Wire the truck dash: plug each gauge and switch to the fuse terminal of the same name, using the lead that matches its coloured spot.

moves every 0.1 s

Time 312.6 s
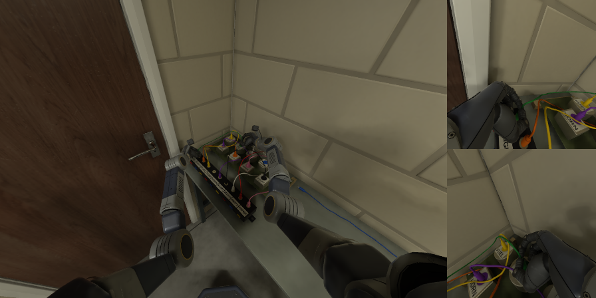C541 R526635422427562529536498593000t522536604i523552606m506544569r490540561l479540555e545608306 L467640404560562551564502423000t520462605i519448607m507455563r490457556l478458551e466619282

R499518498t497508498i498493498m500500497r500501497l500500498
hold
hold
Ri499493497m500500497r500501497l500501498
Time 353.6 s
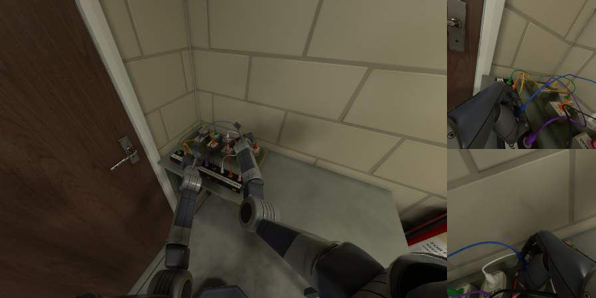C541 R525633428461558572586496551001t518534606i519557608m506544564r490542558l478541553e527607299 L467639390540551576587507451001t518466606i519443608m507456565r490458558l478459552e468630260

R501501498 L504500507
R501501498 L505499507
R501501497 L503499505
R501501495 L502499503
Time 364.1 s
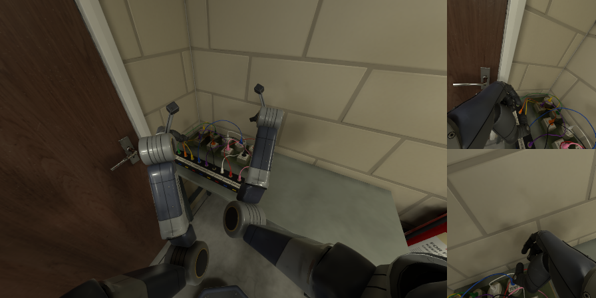C541 R538585401461561568586499551009t517529606i518565608m507543574r490540566l479539560e515604294 L459585367539561569587501450010t517471607i517435608m506456574r490460566l479461560e477618275

hold
hold
hold
hold
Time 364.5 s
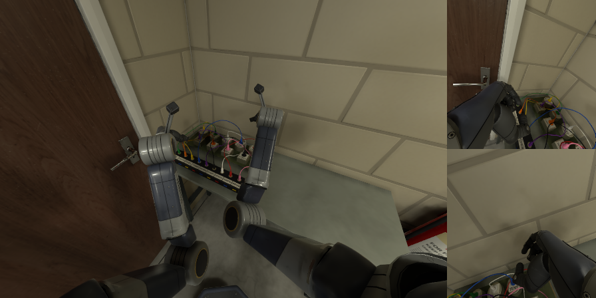C541 R538585401461561568586499551009t517529606i518565608m507543574r490540566l479539560e515604294 L459585367539561569587501450010t517471607i517435608m506456574r490460566l479461560e477618275

R500499499
hold
hold
hold
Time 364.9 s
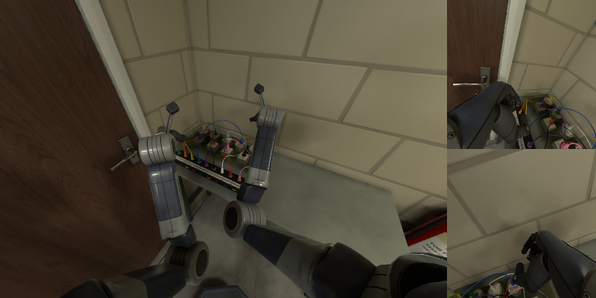C541 R538585401461561568586499551009t517529606i518565608m507543574r490540566l479539560e515604294 L459585367539561569587501450010t517471607i517435608m506456574r490460566l479461560e477619275

done
